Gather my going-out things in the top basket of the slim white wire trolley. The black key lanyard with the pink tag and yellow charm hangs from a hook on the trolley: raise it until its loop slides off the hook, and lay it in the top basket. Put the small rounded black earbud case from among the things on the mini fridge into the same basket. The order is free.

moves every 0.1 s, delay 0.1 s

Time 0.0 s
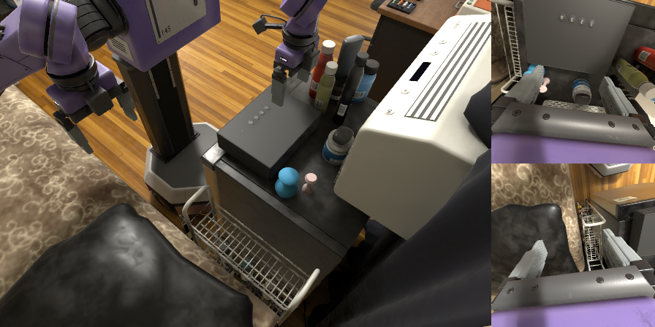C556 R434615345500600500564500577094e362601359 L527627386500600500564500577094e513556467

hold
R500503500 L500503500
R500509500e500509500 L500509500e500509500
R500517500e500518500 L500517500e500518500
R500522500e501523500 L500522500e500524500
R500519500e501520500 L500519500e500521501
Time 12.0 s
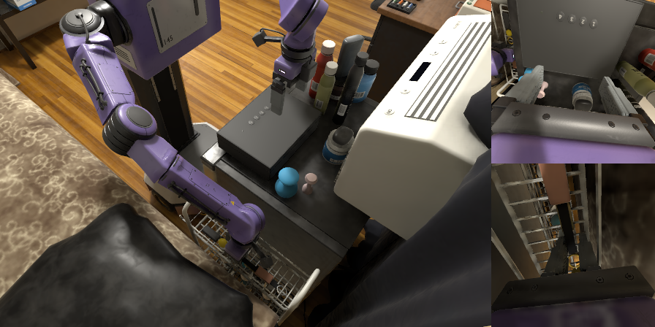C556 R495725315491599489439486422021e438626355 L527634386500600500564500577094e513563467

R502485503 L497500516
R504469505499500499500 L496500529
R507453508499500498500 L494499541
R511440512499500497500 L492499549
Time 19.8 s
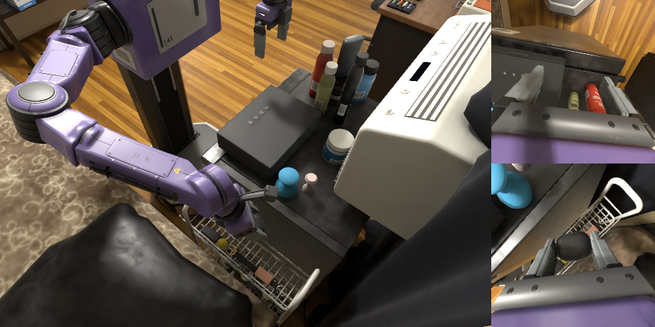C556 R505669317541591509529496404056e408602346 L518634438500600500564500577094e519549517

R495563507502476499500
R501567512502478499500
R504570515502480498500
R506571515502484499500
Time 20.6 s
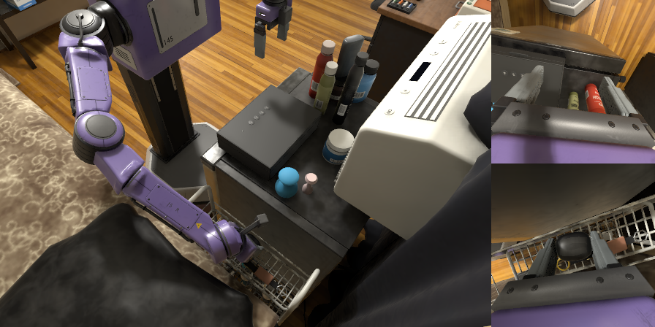C556 R504711322533589530566501425056e424626350 L519634438500600500564500577094e519549517

R502527504
R502516502
R501507501500499500500
hold
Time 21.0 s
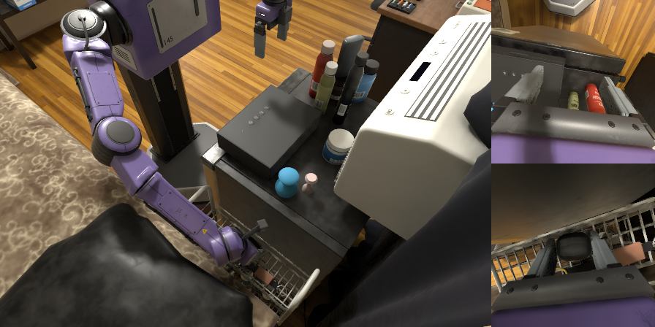C556 R505722324534589530567500426056e429633353 L519634438500600500564500577094e519549517

hold
hold
hold
R500500500500500500514
hold
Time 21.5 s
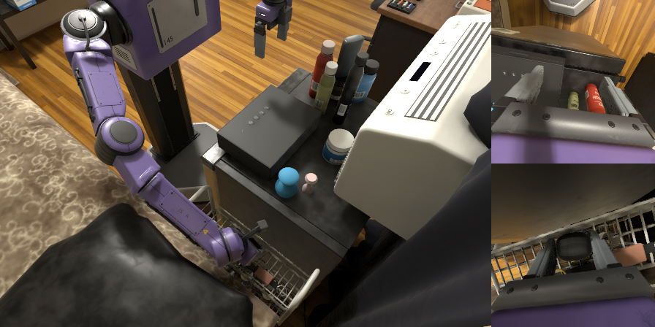C556 R505723324533589531567500426056e429634354 L519634438500600500564500577094e519549517

hold
hold
R499494500
R498483498
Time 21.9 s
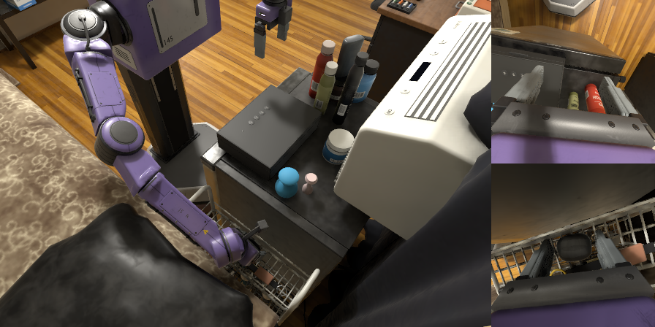C556 R505723324533589531567500426070e430634354 L519634438500600500564500577094e519549517

R497469496
R496456494
R495446494
R493439493
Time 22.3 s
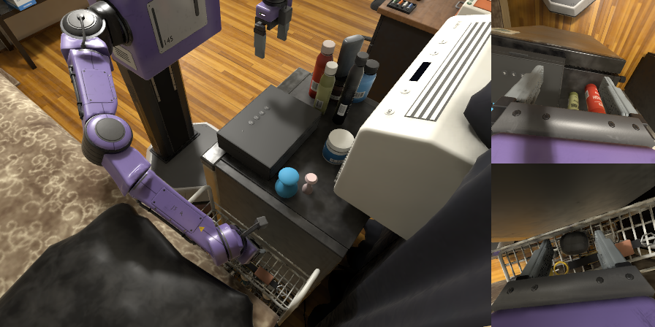C556 R504713322534589530567500426070e425628351 L519634438500600500564500577094e519549517

R493436493
R493436494
R494444494
R496456496
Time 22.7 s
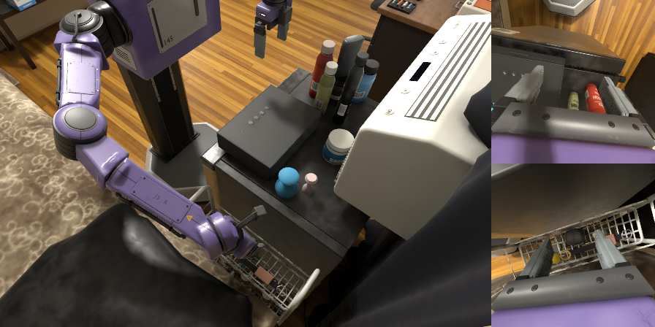C556 R502692320534589530567500426070e418617347 L518634438500600500564500577094e519549517

R497472497
R499485498
hold
R500498500
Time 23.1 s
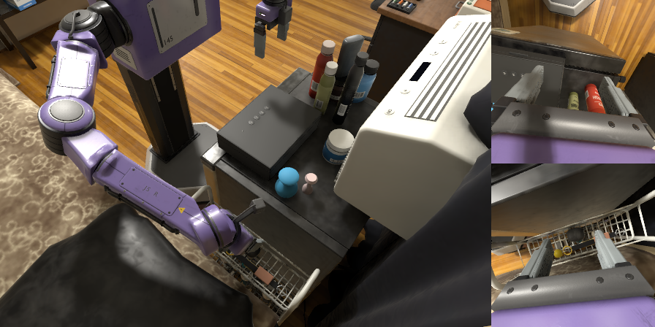C556 R501683319533589530567500426070e415612346 L518634438500600500564500577094e519549517

hold
hold
hold
hold
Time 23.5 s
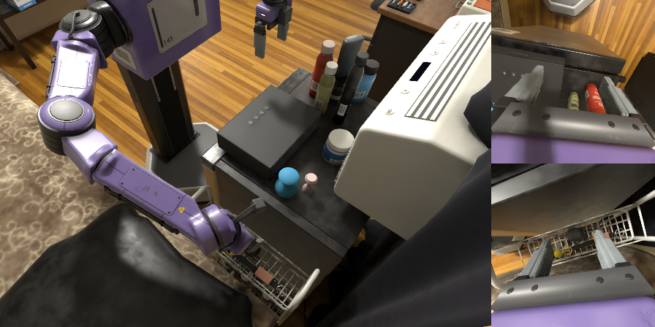C556 R501683319533589531567500426070e415611346 L518634438500600500564500577094e519549517

hold
hold
hold
hold
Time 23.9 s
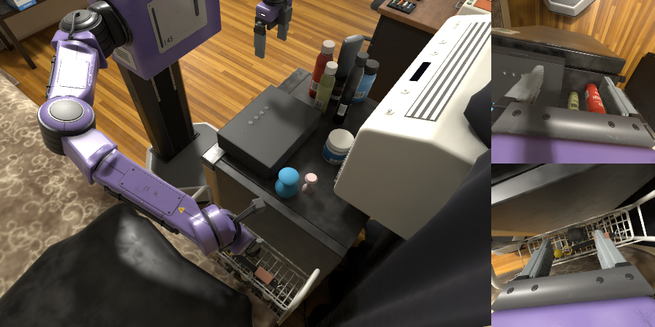C556 R501683319533589531567500426070e415611346 L519634438500600500564500577094e519549517

done
